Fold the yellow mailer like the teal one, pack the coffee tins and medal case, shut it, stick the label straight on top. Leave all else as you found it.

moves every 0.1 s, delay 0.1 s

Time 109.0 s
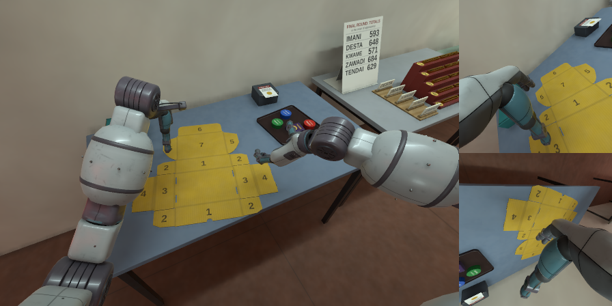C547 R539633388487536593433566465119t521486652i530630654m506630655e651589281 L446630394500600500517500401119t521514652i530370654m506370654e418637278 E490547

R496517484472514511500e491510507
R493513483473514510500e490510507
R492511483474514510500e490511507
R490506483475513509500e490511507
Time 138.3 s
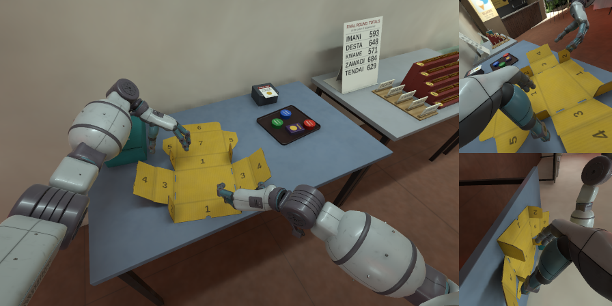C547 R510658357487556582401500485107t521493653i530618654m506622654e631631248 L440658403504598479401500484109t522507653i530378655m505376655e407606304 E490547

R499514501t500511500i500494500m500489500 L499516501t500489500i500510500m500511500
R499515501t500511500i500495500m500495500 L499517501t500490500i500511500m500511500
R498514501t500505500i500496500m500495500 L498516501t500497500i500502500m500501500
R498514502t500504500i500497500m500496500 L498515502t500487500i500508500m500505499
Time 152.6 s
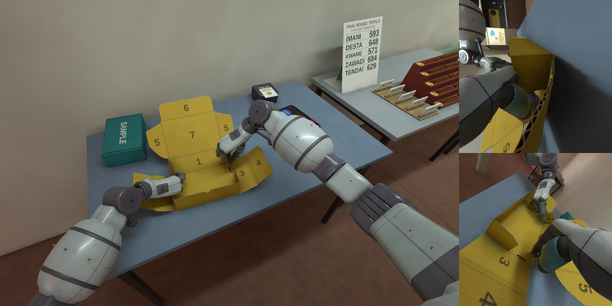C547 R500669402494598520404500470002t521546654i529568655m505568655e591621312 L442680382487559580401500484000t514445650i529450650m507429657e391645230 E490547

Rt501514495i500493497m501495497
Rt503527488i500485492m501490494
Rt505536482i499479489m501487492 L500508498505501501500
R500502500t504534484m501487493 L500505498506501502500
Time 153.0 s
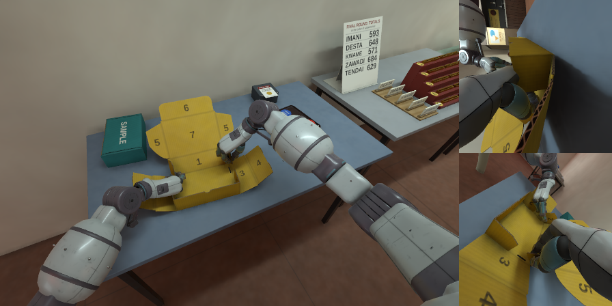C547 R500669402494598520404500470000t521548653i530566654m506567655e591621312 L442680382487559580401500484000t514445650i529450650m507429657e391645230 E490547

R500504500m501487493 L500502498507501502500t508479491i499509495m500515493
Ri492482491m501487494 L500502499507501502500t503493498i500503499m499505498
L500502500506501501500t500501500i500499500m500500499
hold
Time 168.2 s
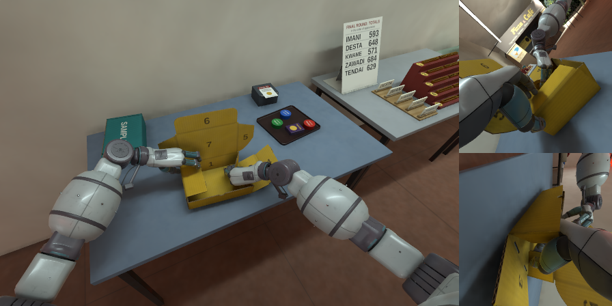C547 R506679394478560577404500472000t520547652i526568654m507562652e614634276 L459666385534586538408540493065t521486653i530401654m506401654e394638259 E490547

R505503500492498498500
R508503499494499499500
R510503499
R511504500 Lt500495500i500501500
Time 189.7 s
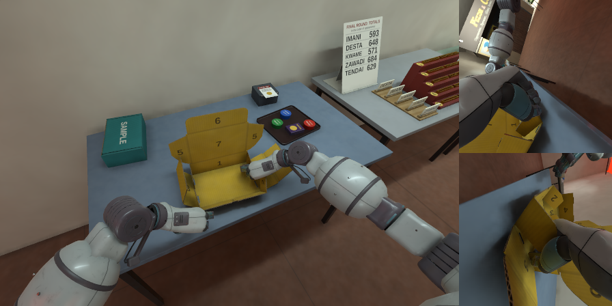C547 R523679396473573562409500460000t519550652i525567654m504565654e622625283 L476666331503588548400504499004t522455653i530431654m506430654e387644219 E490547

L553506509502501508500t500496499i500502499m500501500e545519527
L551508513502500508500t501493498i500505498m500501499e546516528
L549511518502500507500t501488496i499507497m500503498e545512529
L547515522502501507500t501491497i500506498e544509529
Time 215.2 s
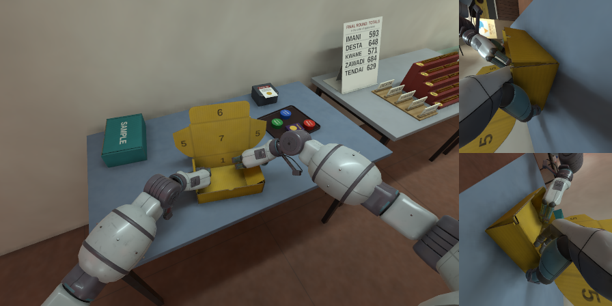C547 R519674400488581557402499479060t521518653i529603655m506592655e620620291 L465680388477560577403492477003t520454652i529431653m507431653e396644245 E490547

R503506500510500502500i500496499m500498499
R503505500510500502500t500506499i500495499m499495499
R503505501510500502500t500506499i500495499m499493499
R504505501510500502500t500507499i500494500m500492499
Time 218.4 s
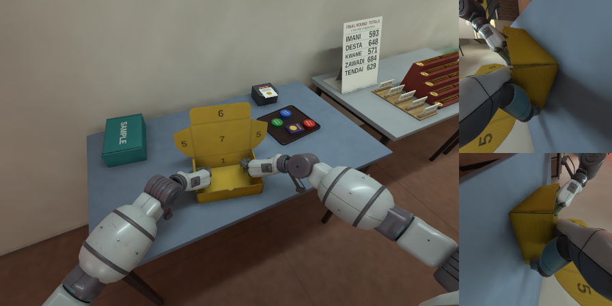C547 R524676401484560578402500480012t522545651i530579654m506575654e626624278 L465680388477559577403492477003t520454652i529431653m507431653e396645245 E490547

Rt505529488i499485495
hold
hold
hold
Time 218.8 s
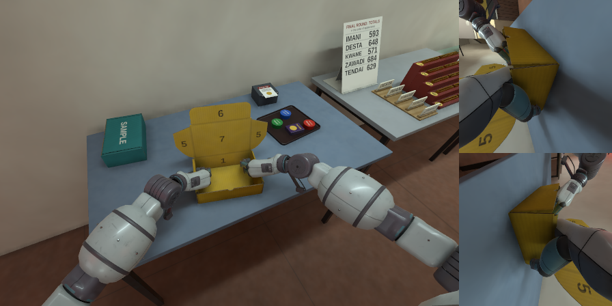C547 R524676401484560578402500480011t521545651i530578653m506574654e626624278 L465680388477559577403492477003t520454652i529431653m507431653e396645245 E490547

R500502499500501500500
R501504497500502500500
R501506497t506528487m500484492
R500507498
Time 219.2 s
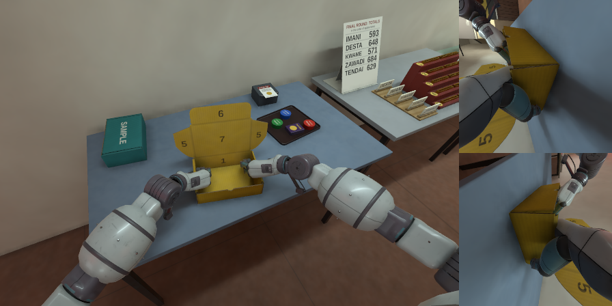C547 R525677401485560579402500481009t521546651i529577653m506574654e626624278 L465680388477559577403492477003t520454652i529431653m507431653e396645245 E490547

R500509499501500500500
R500511499502500500500t508527489
R499512499502500501500t506526489i500485494m502488495
R499514498503499501500
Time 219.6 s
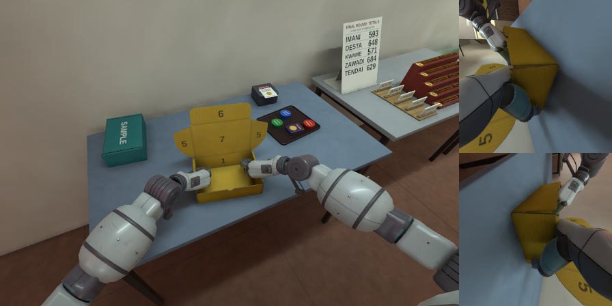C547 R525677401486560579401500483006t519548650i529575652m505573654e626625278 L465680389477559577403492477003t520454652i529431653m507431653e396644246 E490547

R499515498505498501500
R499516498
R499517498506497501500
R499518498
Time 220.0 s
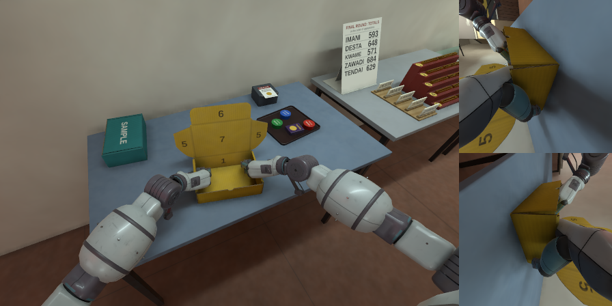C547 R525678402488560579401500484004t518548650i529572651m507572654e625625278 L465680389477559577403492477003t519454652i529431653m507431653e397645246 E490547

hold
R499519498504499506500
Rt506527489i500486495m500487495
hold
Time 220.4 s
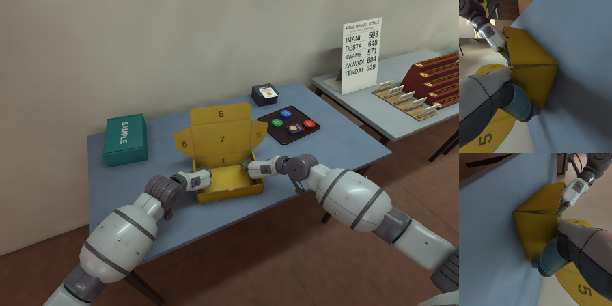C547 R525677402488559580402505482004t519548650i529572652m507572654e625625279 L465680389477559577403492476003t519454652i529431653m507431653e397645246 E490547

Rt506525490i500488496m500488495 L499506503502502500500t496471487i500518492
Rt505519493i500492497m500491496 L498508502504504497500t494478491i500513495m499508497
Rt505515496i500495499m500492497 L498511502507505494500t495482493i500510496m499506497
R500522498505500507500t504512497i500497499m500493497 L497515502508505496500t504482494i499509497m499504499
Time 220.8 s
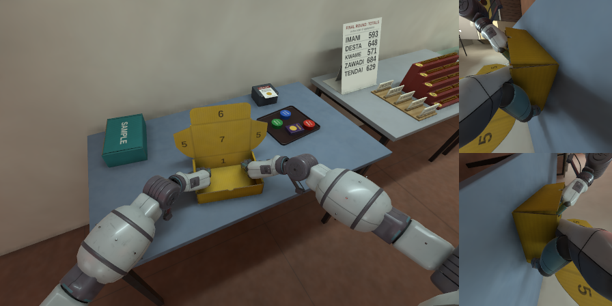C547 R525677402488559580402505481004t519548650i529572652m506571654e625626279 L466680389479559578403496477003t519456653i530432653m506431653e396644246 E490547

R500525498507500508500t504510497i500498499m500494497 L497517501509505499500t505483495i500506498m500502499
R501527498507501508500t503509498i500499500m500495498 L497519502511506501500t505485495i500505498
R502529497507502507500t502509497i500501500 L497521502512507501500t504486496i500505498
R503529497506502507500 L497522501t503486496m500502499
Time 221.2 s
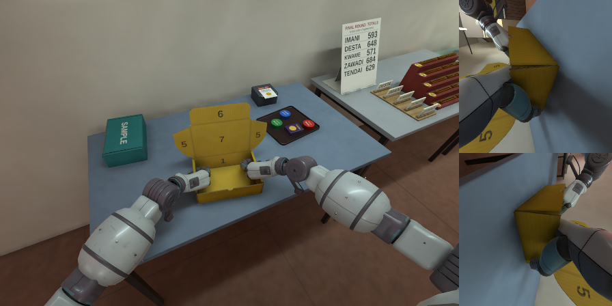C547 R524678403486555582402505480006t521544652i529572652m506569653e625626279 L465680390480558579403500476005t521457653i530432653m506431653e397645245 E490547

Rt501510497m500498499 Lt501486496i500503499
R503527497502504508500t500510497 L496521501506507503500t501487496
R504523498498505508500i500501501 L496516501503507503500
R503517498498505508500 L496511502503507502500
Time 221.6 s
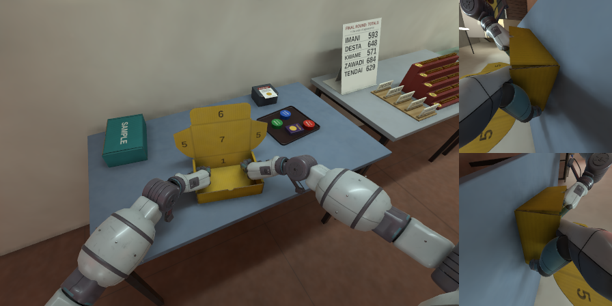C547 R524678402485557581403507478007t520543652i529573652m506568653e625625280 L466680389480559578403500476005t520457653i530432653m505431653e397645245 E490547

R503510499499504508500m500498500 L497505503504506500500
Ri500499500 L497503503505506499500m501502499
Lt504489497
R500507499m501494498 Lt503489497
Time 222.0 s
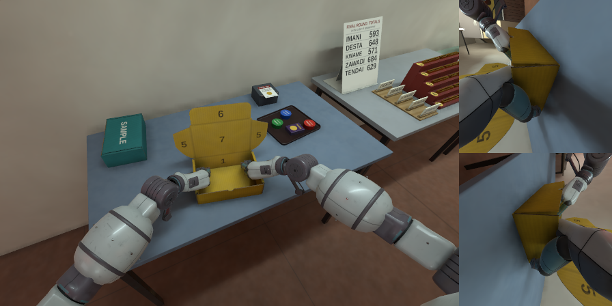C547 R525678400489561579401503483006t520546651i529574653m505572655e626625278 L465680387481561577403498477005t520456653i530430654m506430654e394644245 E490547

Lt501490497
Rt502506499m500495499 Lt500492498i499504499m500502499
Rt500502500m500499500 Lt500497500i500501500m500501500
Rt499500500i500501500m499501500 Lt499500500i500499500m500499500
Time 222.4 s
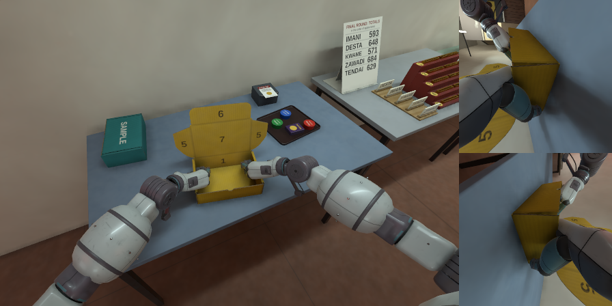C547 R525678401487560579401500484007t521545652i529573653m506571655e626625277 L465680388482560578402498479005t522456653i530430654m506430654e393643245 E490547

Lt499501500
Rt499500499i500502500m500502499 Li500499500m500499500
Rt499500499i500502500 Lt499501499i500499500m500499500
Rt499498499i500504500m500504500 Lt500503499i500497500m500497500
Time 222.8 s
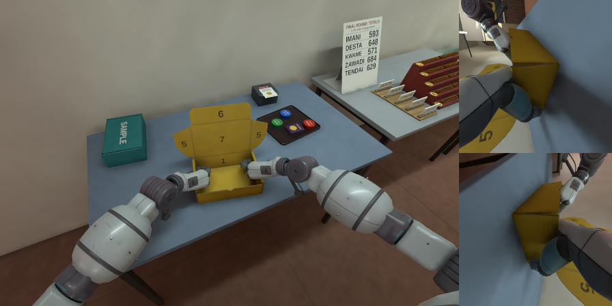C547 R525678401487560579401500484010t521544652i529574653m505573655e626625277 L465680388482559579402498479009t521458653i530429654m506428654e393642245 E490547

Rt500496499i500504500m500504500 Lt500507499i500492500m500493500
Rt500496500i500502500 Lt500507500m500492500
Ri500501501m500503500 Lt500504501
R501505500t501497501i500501501m500504500 L498503500
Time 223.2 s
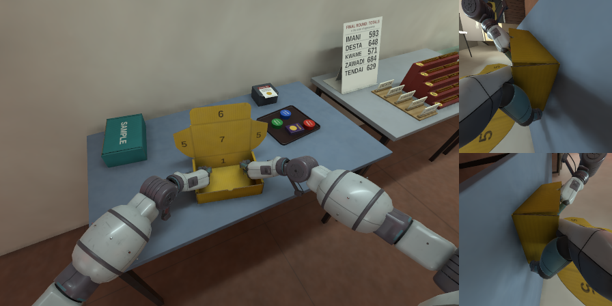C547 R524678401487560579401500484017t520540651i530578653m505577655e626625277 L465680388482559579402499479022t521464653i530421654m506421654e393642246 E490547

R501489500t501497501 L498487500i500499501
R501469500t501495502i500503501m500504500 L498468501t501502500i500497501m500498501e488492502
R500453500t500493501i500506501m500506500 L499453501502502499500t500505500i500494501m500495501
R500451497501499500500t500490501i500510501m500508500 L501453497t500509500i500491500m500491501
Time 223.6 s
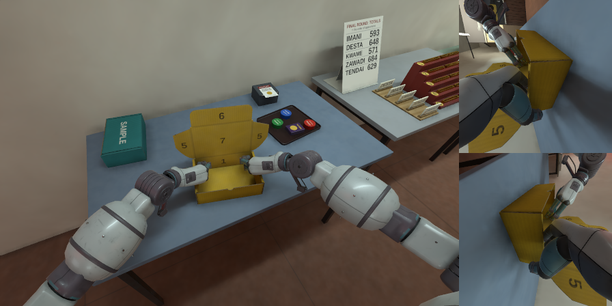C547 R525668400485558580402500482025t521536653i530580654m505581655e628623276 L465669388484558580402499481026t521465653i530419655m506419654e390641245 E490547

R502455489t500489500i500511500m500510500 L502456493t500510500i500490500m500489500
R504459480t500488500i500512500m500511500 L502458489t500511500i500489500m500489500
R506471466t500488500i500511500m500511500 L504472475t500511500i500489500m500489500
R508482455t501488500i500511500m500511500 L507488464t500509500i500491500m500492500e498507476
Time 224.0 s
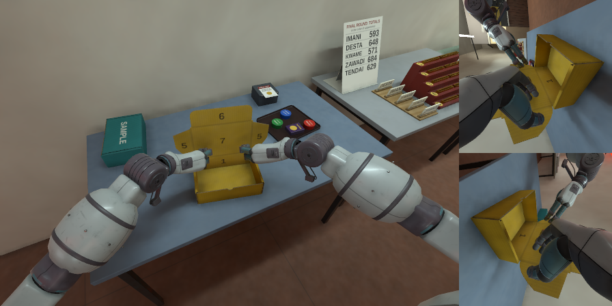C547 R526648394485558580402500482050t521523653i530593655m505594655e635616276 L465650384484558580402500481050t521477653i530407655m506406655e386637248 E490547

R509490449t501488500i500511500m500511500 L506498472
R508492452t500490500i500510500m500510500e523488467
R505497471t500493500 L500503500
hold
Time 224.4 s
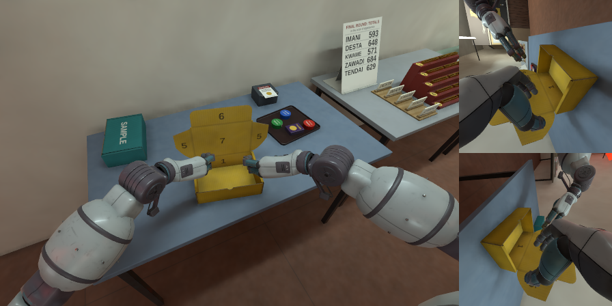C547 R529643374485558580402500482077t521510653i530607655m505607655e646610264 L467647376485558580402500481063t521484653i530400655m506400655e385639242 E490547

hold
hold
hold
hold
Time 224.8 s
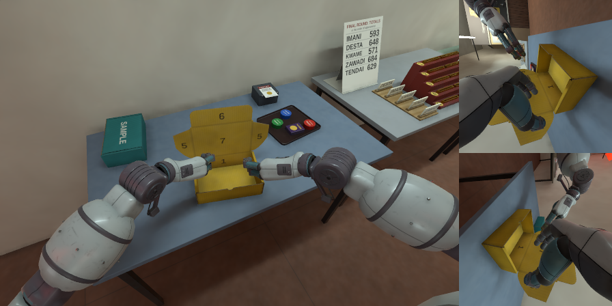C547 R529643373485558580402500482081t521508653i530608655m505608655e647609262 L467648376485558580402500481064t521484653i530399655m506400655e385639241 E490547

R501502498 L500502498
R502503498 L500502498
L500502498
hold
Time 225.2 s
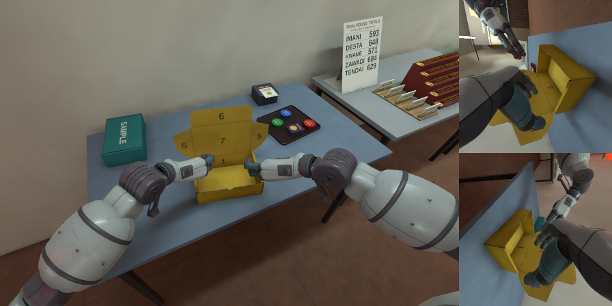C547 R530643373485558580402500482081t521508653i530608655m505608655e648608261 L467648375485558580402500481064t521484653i530399655m506400655e385639241 E490547

hold
hold
B500499500
B500497501
B500494503
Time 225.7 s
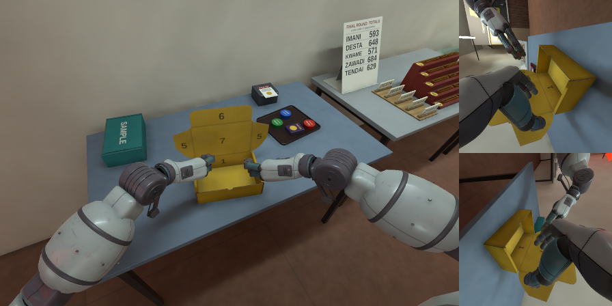C547 R530643373485558580402500482081t521508653i530608655m505608655e648608261 L467648375485558580402500481064t521484653i530399655m506400655e385639241 E490547

B499492504
B499489505
B499486507
B499483509
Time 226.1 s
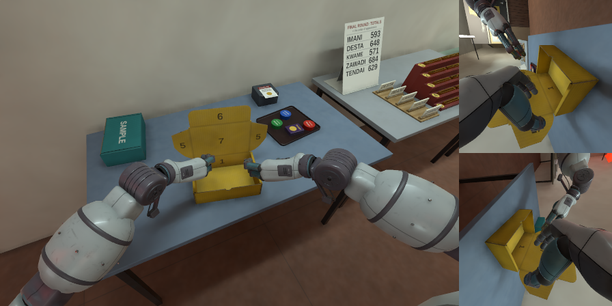C547 R530643373485558580402500482081t521508653i530608655m505608655e647608261 L467648375485558580402500481064t521484653i530399655m506400655e384639241 E490547

B499481510
B499479510
B499477511
B498474513
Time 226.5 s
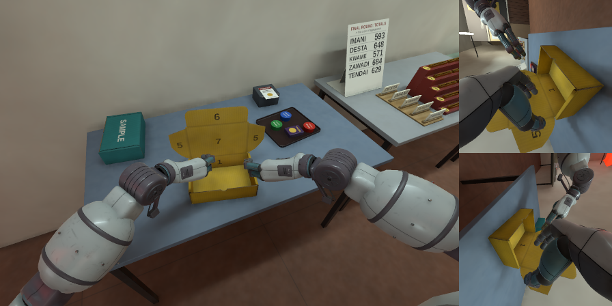C547 R530644373485558580402500482081t521508653i530608655m505608655e647608261 L467648375485558580402500481064t521484653i530399655m506400655e384639241 E490547

B498472514
B498470515
B498469516
B498467517
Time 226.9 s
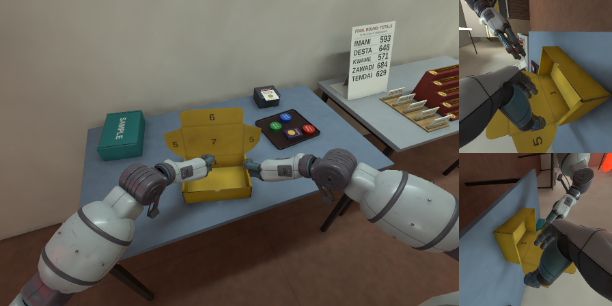C547 R530644373485558580402500482081t521508653i530608655m505608655e646608260 L467648375485558580402500481064t521484653i530399655m506400655e383639242 E490547

B498465517
B498464518
B498463519
B498462519
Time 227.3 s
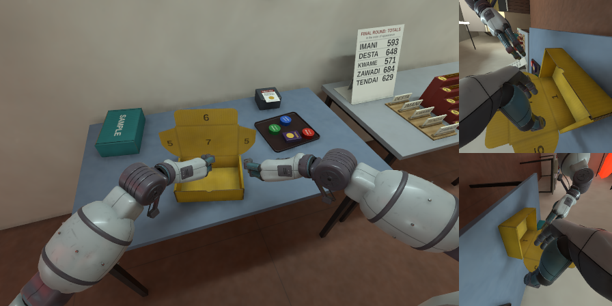C547 R530644373485558580402500482081t521508653i530608655m505608655e646608260 L467648375485558580402500481064t521484653i530399655m506400655e383639242 E490547

B498461519
B498461520
B498461520
B498461520
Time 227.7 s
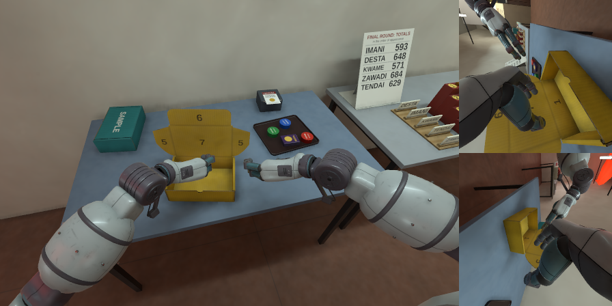C547 R530644373485558580402500482081t521508653i530608655m505608655e648608261 L467648375485558580402500481064t521484653i530399655m506400655e385639241 E490547

B498461520
B498461520
B498461519
B498461519
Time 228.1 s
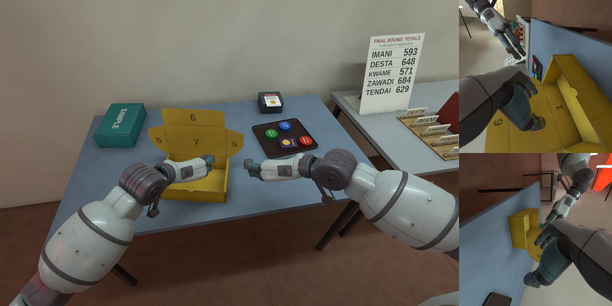C547 R530644373485558580402500482081t521508653i530608655m505608655e646608260 L467648375485558580402500481064t521484653i530399655m506400655e383639241 E490547

B498462519
B498464518
B498465517
B498467517
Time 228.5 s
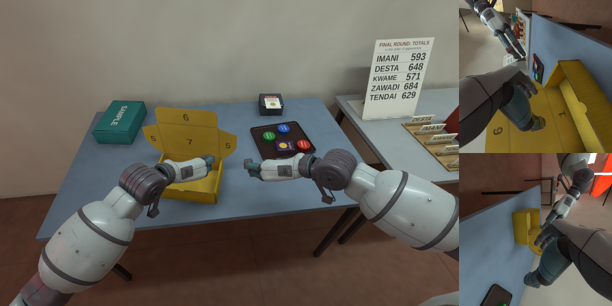C547 R530644373485558580402500482081t521508653i530608655m505608655e646608260 L467648375485558580402500481064t521484653i530399655m506400655e383639241 E490547

B499468516
B499470515
R500500500 B498471514
B498473514
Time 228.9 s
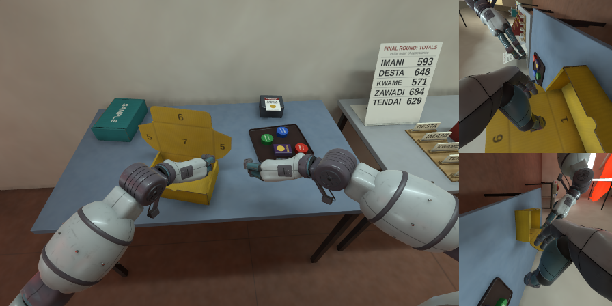C547 R530644373485558580402500482081t521508653i530608655m505608655e646608260 L467648375485558580402500481064t521484653i530399655m506400655e383639241 E490547

B498476513
B499478511
B499480510
B499483509
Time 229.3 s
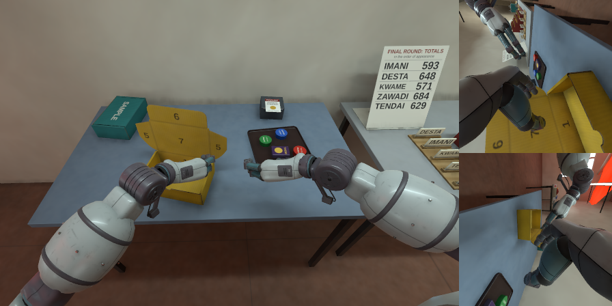C547 R530644373485558580402500482081t521508653i530608655m505608655e647608261 L467648375485558580402500481064t521484653i530399655m506400655e384639241 E490547

B499485507
B499488506
B499491505
B500494503
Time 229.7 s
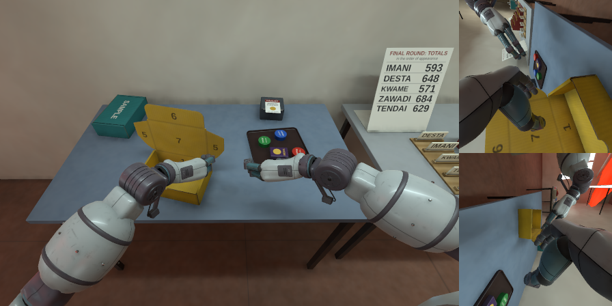C547 R530644373485558580402500482081t521508653i530608655m505608655e647608261 L467648375484558580402500481064t521484653i530399655m506400655e384639241 E490547

B500496502
hold
hold
hold
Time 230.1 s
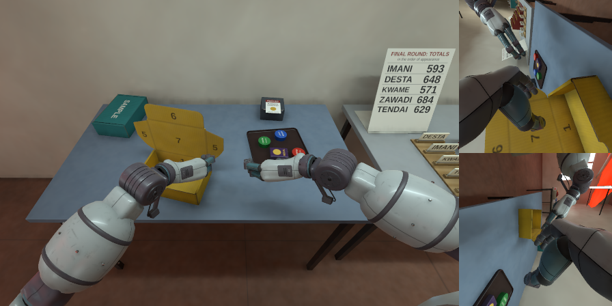C547 R530644373485558580402500482081t521508653i530608655m505608655e648608261 L467648375485558580402500481064t521484653i530399655m506400655e385639241 E490547

R509502519499501500500t500499500i500501500m500501500 L480498505
R519505539497501500500 L461496510499502501500
R523505549492503500500 L455495512496507503500
R522506549488505500500 L457496512493512506500e453452519
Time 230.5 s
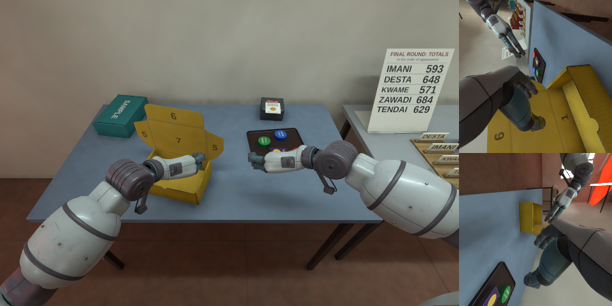C547 R534644381486559579402499482082t521507653i530609655m505609655e647606267 L459647377485558580402499482064t521484653i530399655m506400655e378634242 E490547

R522505547486506499500 L458495511492514507500e459451521
R522504546485507499500 L459494510491515507500e468456520
R522503546486507500500 L459493510491515506500
R522505547486507500500 L459494511491515506500
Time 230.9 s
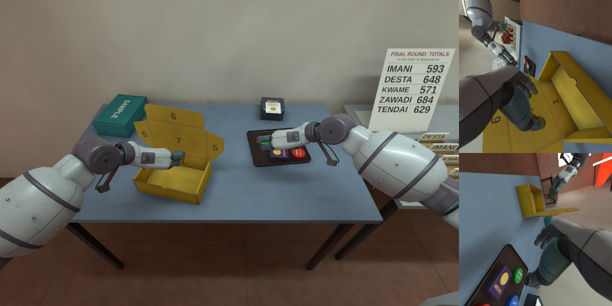C547 R545648404493576565400497492082t521506653i530609655m505609655e642605280 L439645382495566575401487505064t521484653i530399655m506400655e361614249 E490547

R523505548486507499500 L460495511491514507500
R522504548486506499500 L460494512491514507500
R522506547486506499500 L460494511491515507500
R522507547486507499500 L461495511491515507500
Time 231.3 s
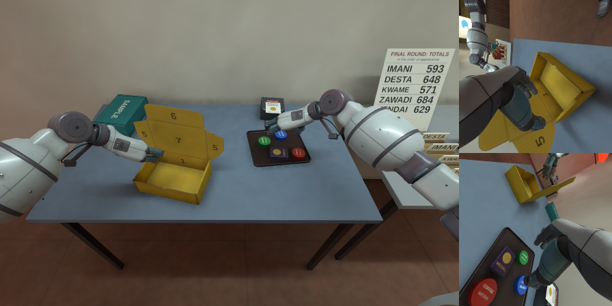C547 R555650424497588547400496502082t521506653i530609655m505609655e630605297 L422643386503575566406479528064t521484653i530399655m506400655e356603257 E490547

R522508546486507499500 L462495511492514507500
R521509544487507499500 L463495511492513507500
R517508537490506498500 L469495509493511507500
R514507530492504498500 L476496508494509506500
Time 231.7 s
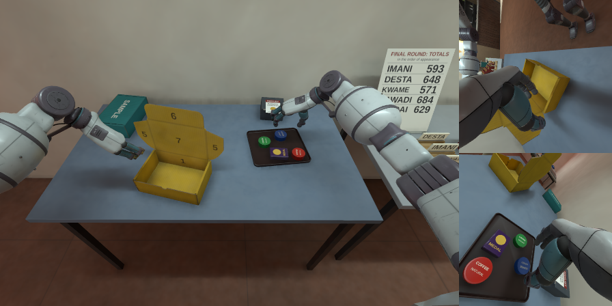C547 R564654442500596528401497511082t521506653i530609655m505609655e613600317 L406641390509582556417475550064t521484653i530399655m506400655e357596267 E490547

R513507525493504498500 L480497507495508505500
R511506521494504499500 L480497510495508505500
R506503512 L481496520494510506500
R502502504499501498500 L489496530492513507500
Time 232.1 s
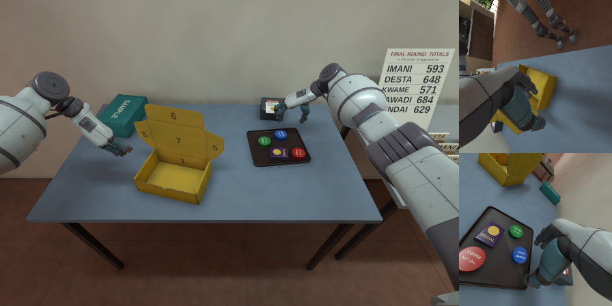C547 R569657452501598517401498516082t521506653i530609655m505609655e596590332 L396640394510587548426474562064t521484653i530399655m506400655e360590277 E490547

L505497536491514508500
L519498537492514509500
L525498536492514509500
L522497531493512508500
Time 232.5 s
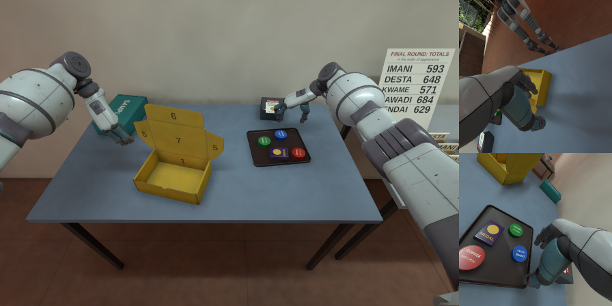C547 R569657452503599517401500517082t521506653i530609655m505609655e594589333 L398639406511592537442476578064t521484653i530399655m506400655e377581300 E490547

L513498517496507505500
L504500505
hold
hold
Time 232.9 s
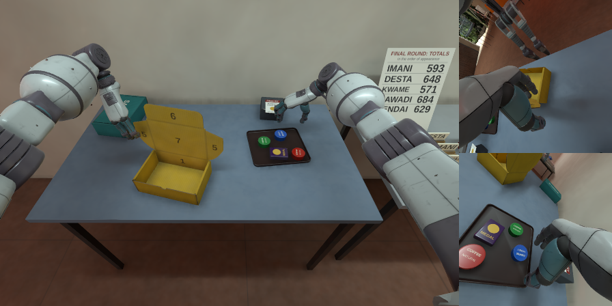C547 R569658452503599517401500517082t521506653i530609655m505609655e594589333 L403639414508595529453478586064t521484653i530399655m506400655e393573314 E490547

hold
hold
R501501501 L502500502
R500500502 L501499502
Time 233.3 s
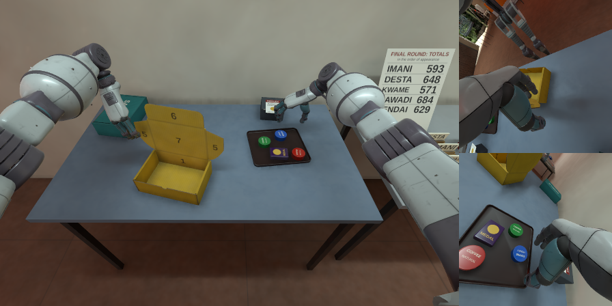C547 R569658452503599517401500517082t521506653i530609655m505609655e594589333 L403639414508595530453477585064t521484653i530399655m506400655e393573314 E490547

L500499501
hold
hold
hold
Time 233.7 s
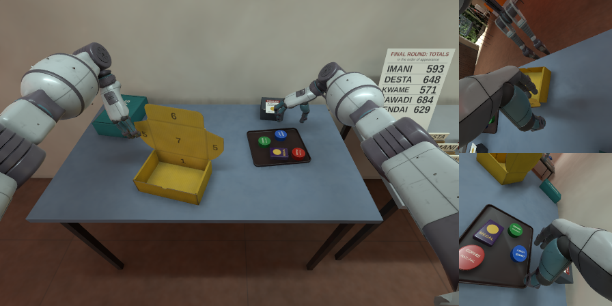C547 R569658453503599517401500517082t521506653i530609655m505609655e593588334 L403639415508595530453477585064t521484653i530399655m506400655e395573315 E490547

R492512497
R484524495
R480531493
R481528495
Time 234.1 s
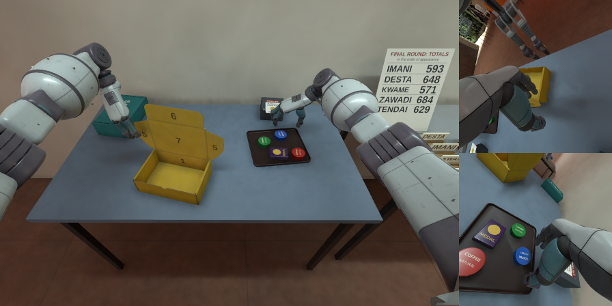C547 R565665451503599517401500517082t521506653i530609655m505609655e592591333 L403639415508595529453477585064t521484653i530399655m506400655e394573315 E490547

R488528496
R496528498
R500522500
R500515501
